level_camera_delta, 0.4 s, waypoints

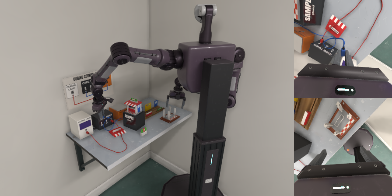R 205 677 1381, -14 99 -1, 99 14 3, 110. L -315 651 1195, 1 98 21, -32 21 -93, 12. Base. Camera 828, -1 40 92, 100 1 0

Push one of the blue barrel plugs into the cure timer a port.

R500500500 L520625551492547530488 B500500500
